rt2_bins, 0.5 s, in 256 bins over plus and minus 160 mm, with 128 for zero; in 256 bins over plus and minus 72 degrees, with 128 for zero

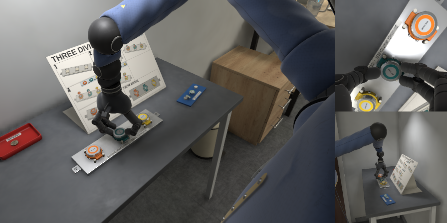R 629 -32 916, 0 0 -100, 87 50 0, 37, tips 0 -32 159, 15 27 160, -15 27 160. Base. Camera 109 281 1511, 51 -56 -65, -74 -68 0

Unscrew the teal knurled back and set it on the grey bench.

0 128 128 128 128 128 212 218 128 128 128 128 128 128 128 128 128 128 128 128
